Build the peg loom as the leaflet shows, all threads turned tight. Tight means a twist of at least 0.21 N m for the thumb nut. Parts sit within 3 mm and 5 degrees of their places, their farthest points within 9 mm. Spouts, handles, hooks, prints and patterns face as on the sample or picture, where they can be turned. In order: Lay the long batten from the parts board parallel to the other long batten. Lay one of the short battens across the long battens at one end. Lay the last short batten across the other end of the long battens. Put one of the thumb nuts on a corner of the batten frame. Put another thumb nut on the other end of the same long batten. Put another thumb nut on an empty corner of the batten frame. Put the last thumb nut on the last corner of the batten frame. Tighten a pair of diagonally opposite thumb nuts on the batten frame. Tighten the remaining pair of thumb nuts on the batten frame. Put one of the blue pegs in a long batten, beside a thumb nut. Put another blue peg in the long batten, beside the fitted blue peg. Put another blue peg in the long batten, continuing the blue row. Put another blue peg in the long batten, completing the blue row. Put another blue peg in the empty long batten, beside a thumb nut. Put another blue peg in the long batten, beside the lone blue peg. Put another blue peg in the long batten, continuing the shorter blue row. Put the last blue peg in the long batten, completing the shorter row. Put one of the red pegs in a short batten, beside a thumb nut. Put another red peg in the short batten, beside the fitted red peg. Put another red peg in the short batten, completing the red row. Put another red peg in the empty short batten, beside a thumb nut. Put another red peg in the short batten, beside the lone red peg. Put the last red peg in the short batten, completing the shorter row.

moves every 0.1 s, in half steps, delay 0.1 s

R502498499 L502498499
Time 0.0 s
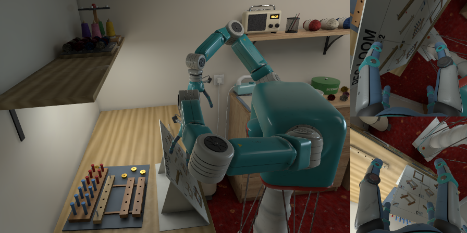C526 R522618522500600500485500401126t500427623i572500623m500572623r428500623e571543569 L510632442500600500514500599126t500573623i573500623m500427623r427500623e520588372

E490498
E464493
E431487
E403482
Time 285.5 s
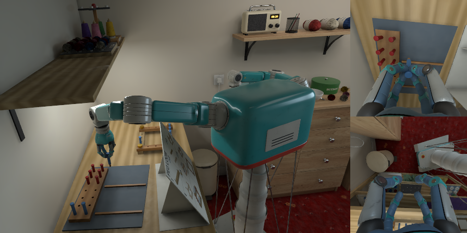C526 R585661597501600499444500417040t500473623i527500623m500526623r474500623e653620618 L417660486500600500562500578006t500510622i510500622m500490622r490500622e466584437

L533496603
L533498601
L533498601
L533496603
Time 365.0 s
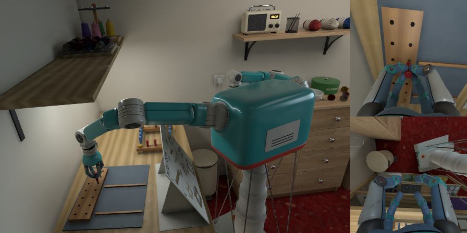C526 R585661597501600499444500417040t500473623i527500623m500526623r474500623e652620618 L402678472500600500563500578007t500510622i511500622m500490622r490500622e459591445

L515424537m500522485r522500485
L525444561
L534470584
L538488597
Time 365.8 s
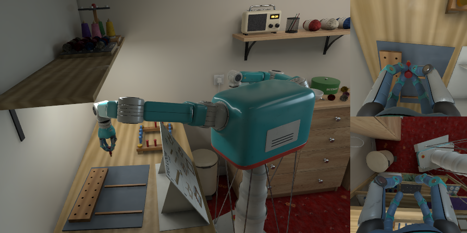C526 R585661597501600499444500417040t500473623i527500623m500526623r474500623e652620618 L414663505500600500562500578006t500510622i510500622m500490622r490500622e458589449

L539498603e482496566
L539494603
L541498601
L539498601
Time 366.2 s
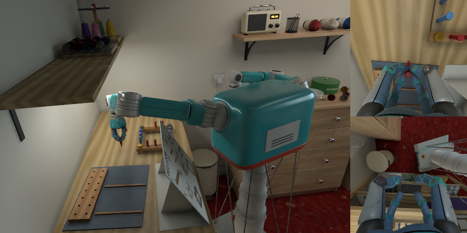C526 R585661597500600499444500417040t500473623i527500623m500526623r474500623e652620618 L423663527500600500562500578006t500510622i510500622m500490622r490500622e454589463

L541498602
L541496602502502499500
L541496601
L541496600
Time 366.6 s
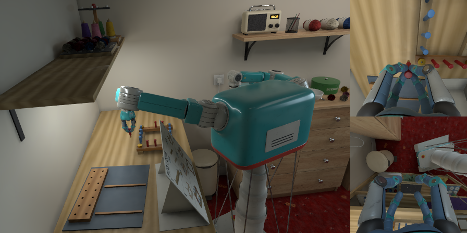C526 R585661597501600499444500417040t500473623i527500623m500526623r474500623e652620618 L431663550500600500563500578006t500510622i510500622m500490622r490500622e452590481

L541498602
L539498603
L539496601e530508600
L541496600
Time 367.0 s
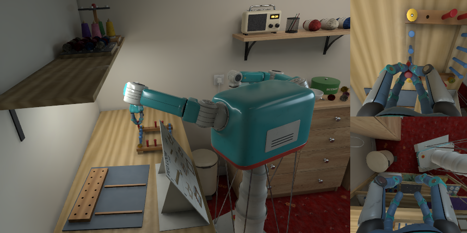C526 R585661597501600499444500417040t500473623i527500623m500526623r474500623e652620618 L440663572500600500563500578006t500510622i510500622m500490622r490500622e455593501

L541500600
L537508595
L528528573
L521548550
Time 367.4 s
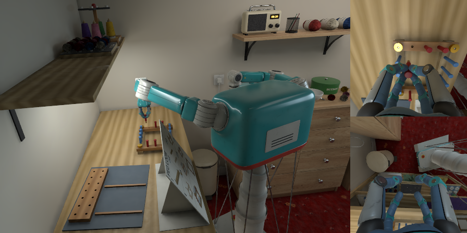C526 R585661597501600499444500417040t500473623i527500623m500526623r474500623e652621618 L448665594500600500563500578006t500510622i510500622m500490622r490500622e464597522

L509550524
L502538508
L499518498
L501504498
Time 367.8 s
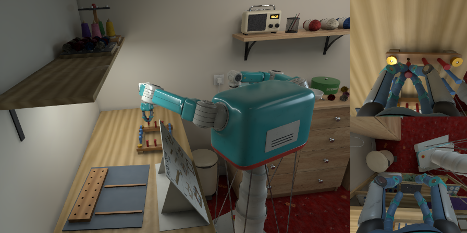C526 R585661597501600499444500417040t500473623i527500623m500526623r474500623e652621618 L450675599500600500563500578006t500510622i510500622m500490622r490500622e470605530

hold
hold
L499500498
L498502501
L500504500
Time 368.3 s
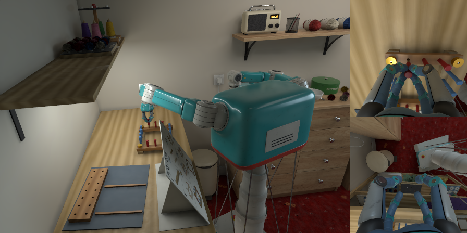C526 R585661597501600499444500417040t500473623i527500623m500526623r474500623e652621618 L450675599500600500563500578006t500510622i510500622m500490622r490500622e470606530

L500504500
L502504499
L502506499
L501510498
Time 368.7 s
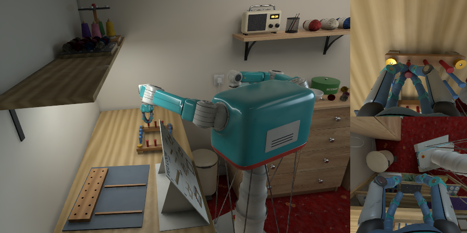C526 R585661597501600499444500417040t500473623i527500623m500526623r474500623e652621618 L449677599500600501563500578006t500510622i510500622m500490622r490500622e470607531

L501514498
L501518498
L499520498
L499520498
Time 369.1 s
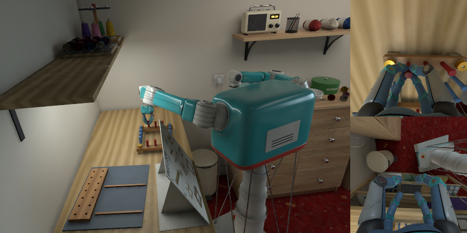C526 R585661597500600499444500417040t500473623i527500623m500526623r474500623e652621618 L450679599500600501563499578006t500510622i510500622m500490622r491500622e470608531

L499520498
L501516498
hold
hold
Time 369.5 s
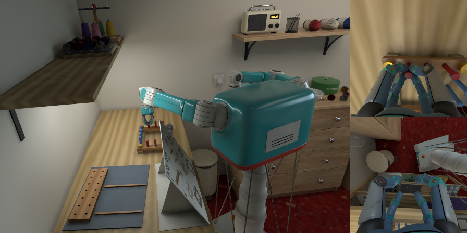C526 R585661597500600499444500417040t500473623i527500623m500526623r474500623e652621618 L450681599500600501563499578006t500510622i510500622m500490622r491500622e471610532

L501506498t500488493i484500491m499517490r517500490
L501498498t500496498i494500497m500506497r506500497
L499494498t500501500i501500500m500499500r499500500
L499490498t500502500i502500500m500498500r498500500
L501476498t500503500i503500500m500497500r497500500
